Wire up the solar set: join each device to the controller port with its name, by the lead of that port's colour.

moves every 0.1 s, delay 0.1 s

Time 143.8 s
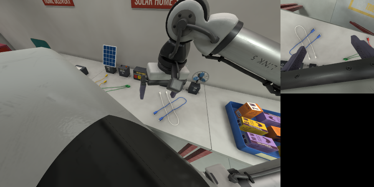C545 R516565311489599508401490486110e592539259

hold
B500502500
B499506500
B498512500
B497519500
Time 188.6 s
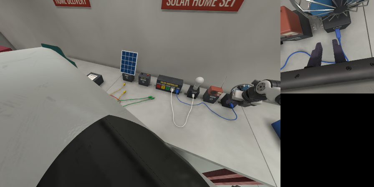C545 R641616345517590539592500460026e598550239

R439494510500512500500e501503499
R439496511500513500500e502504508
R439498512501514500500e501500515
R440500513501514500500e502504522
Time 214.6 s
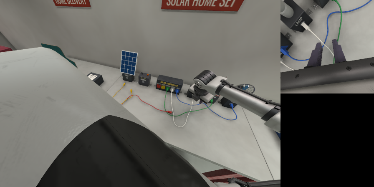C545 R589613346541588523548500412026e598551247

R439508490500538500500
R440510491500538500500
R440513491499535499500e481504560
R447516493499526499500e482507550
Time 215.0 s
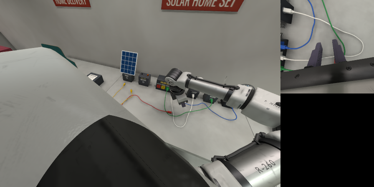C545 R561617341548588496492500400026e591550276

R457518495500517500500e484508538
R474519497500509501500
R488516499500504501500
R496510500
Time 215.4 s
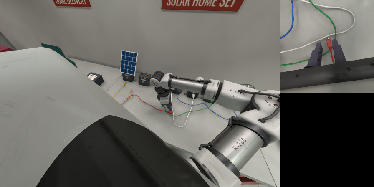C545 R549623340547588488476500403026e587553287

hold
hold
hold
R502505500500499500494
R504510499
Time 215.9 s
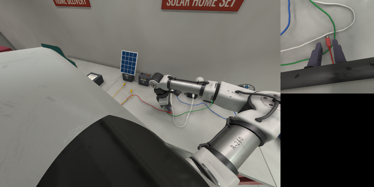C545 R548625340546588488476500403026e587555288

R504515499
R503517499500499500500
R501516499
R501511500
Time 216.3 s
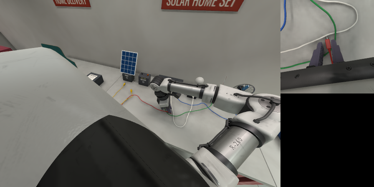C545 R549631339547588489477500403020e588558288

R500505500
R500502500
hold
R500500500500500500480
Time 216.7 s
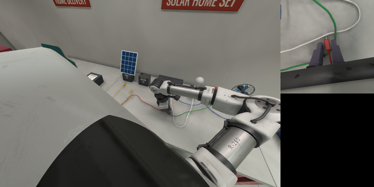C545 R549634339547588489477500403020e588559288

hold
hold
hold
hold
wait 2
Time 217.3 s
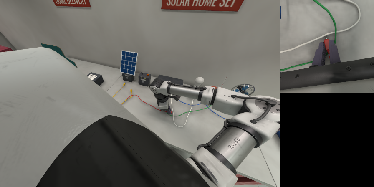C545 R549634339547588489477500403011e588559288

hold
R500493500
R499485502500498500500
R497476509500491500500e496483499
R493470517500482500500
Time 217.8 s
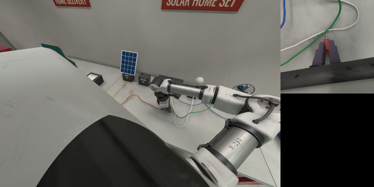C545 R549630340547588490479500402011e588558288

R488472528500471500500
R483478536500462500500e493489505
R481485542500457500500e494493505
R480490544501456500500e497497503
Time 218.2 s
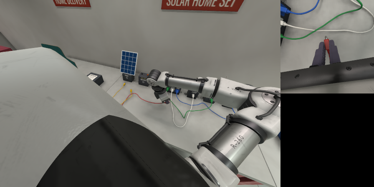C545 R544619352547588511523500403011e585552289

R480494545501457500500e500503503
R480498545501457500500e501507503
R481503546500458500500e502513504
R484507546500461500500e502516505
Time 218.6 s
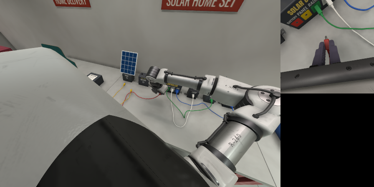C545 R536617370533588536574500433011e584552291

R490512543501472501500e498517510
R496516538501485501500
R500516527500494501500
R503513516500498500500
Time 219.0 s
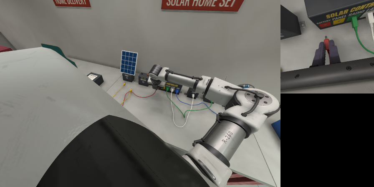C545 R532622387518588544592500462011e583558295

R502507507
R501503502
hold
hold
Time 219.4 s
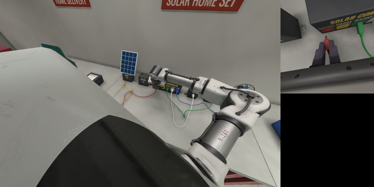C545 R533625390518588545593500463011e582561297

R503500501
R506500503
R508500505
R507500505
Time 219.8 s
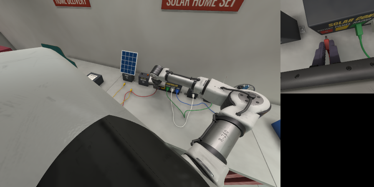C545 R534625391518588545593500463011e582561297

R505500506
R504500507
R503501509501500500500
R503501509
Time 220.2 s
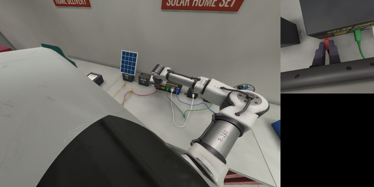C545 R536625393518588544593500463011e582562297

R504501509502500499500
R503501508e498498502
R503501506502500499500
hold
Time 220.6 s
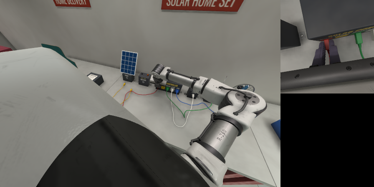C545 R537625395518588545593500463011e582563298

hold
R501500502501500500500
R500500500500500500500
R500500499
hold
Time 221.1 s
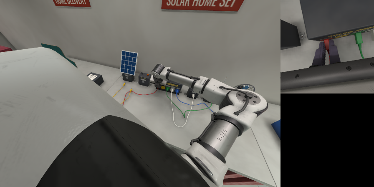C545 R537625394518588545593500463011e582562298

hold
R500500499500500500515
hold
hold
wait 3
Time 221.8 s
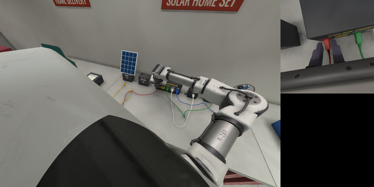C545 R537625394518588545593500463026e582562297

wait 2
R498494497
R494487494
R483478490500499500500
R469474488500498500500e492482504
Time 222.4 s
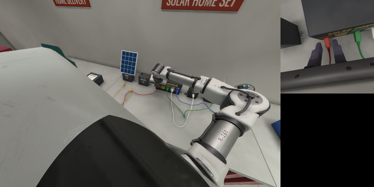C545 R536622393518588545593500463026e582561297

R454479490500495500500e485484513
R443488495500492500500e478490522
R439498500499491500500e473497528
R437504503499491500500e470501530
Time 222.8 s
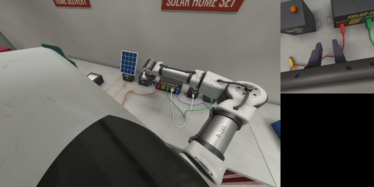C545 R519614389515587546595500469026e577556302

R438509504500491500500e469507530
R440512505500491500500e467508529
R447516505500493501500e468510526
R457517505500495501500e472509521
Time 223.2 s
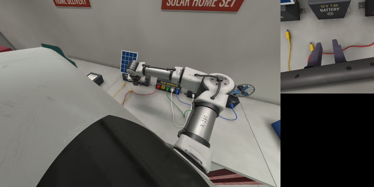C545 R493617390509588547598500481026e564557314

R473518503e481509514
R487515502501498500500e490509508
R496509501
hold
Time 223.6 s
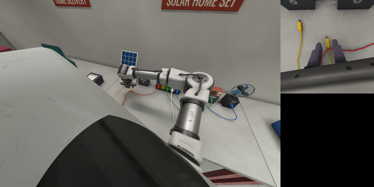C545 R481624392507588548599500486026e555561320

hold
R500505501498500500497
R500511503496500501500
R500517505495500501500
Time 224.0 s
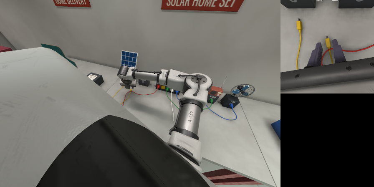C545 R480626392506588546599500487026e555562321

R500519504495500501500
R500517502497500500497
R500513501
hold
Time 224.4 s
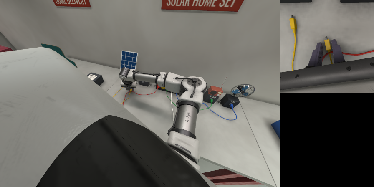C545 R480633394506591541599500487023e553567322

R500502500
R500500500
R500500500500500500477
hold
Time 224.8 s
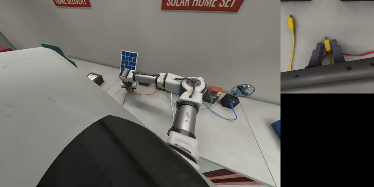C545 R480634394506591542599500487017e553568323

hold
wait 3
R501493500e500493499
R503485499e503490497
R511473496501501500500e510484492
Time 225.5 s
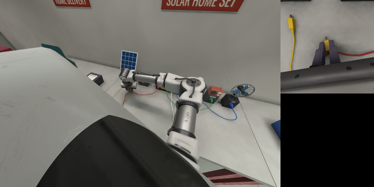C545 R480634394506591542599500487011e553567322

R523467493501503500500e518481486
R537468489502505500500e528480478
R549475486503507500500e535482471
R556482484503508499500
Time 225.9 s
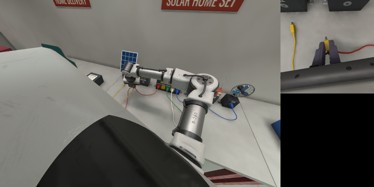C545 R489622391507590543599500483011e560560317

R558488484503508499500
R559493486503508499500e535493463
R560498487503509499500e532495463
R560503490503508498500e529499464
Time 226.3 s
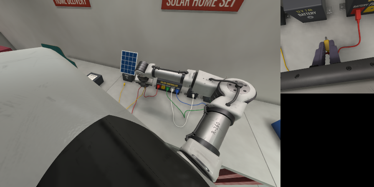C545 R512616385513588546596501472011e576556302

R558509494503507498500e525506468
R548517502e518510477
R536522508501502500500e511513488
R521519511
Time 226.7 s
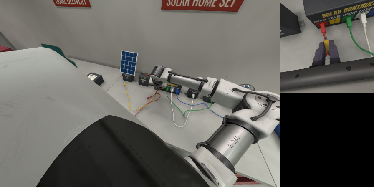C545 R535619383519586548593500463011e586557290

R510514509500501500500
R503507506
hold
hold
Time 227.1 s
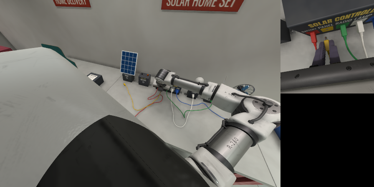C545 R541626386519586548593500462011e587561289

R500500500
hold
hold
hold
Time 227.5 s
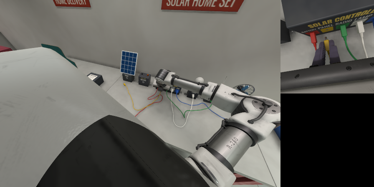C545 R541626386519586548593500462011e587562289

hold
hold
R503500502
R505500503
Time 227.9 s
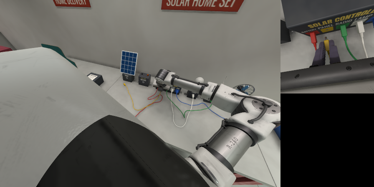C545 R541626386519586548593500462011e587562289

R507500505
R506500506
R505500507
R504500508
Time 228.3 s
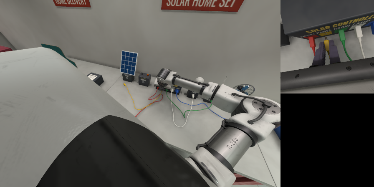C545 R544626388519586548593500462011e588562289

R503500508501500499500
R503500508502500499500
R503500508
R503500508
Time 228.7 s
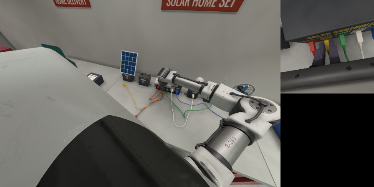C545 R545626391520585548593500462011e587563291

R503500507502500499500
R502500505e499496500
Re499496500
hold
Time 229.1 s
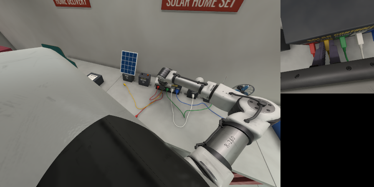C545 R545626392520585549593500462011e587563291

R502500504
R501500502501500500500
R500500499500500500500
R499500499
R499500499499500500500
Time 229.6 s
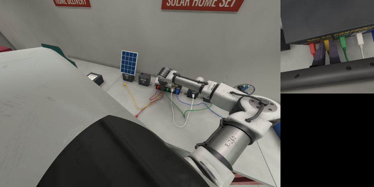C545 R545626391520585549593500462011e587562291

hold
hold
R499500499500500501515
hold
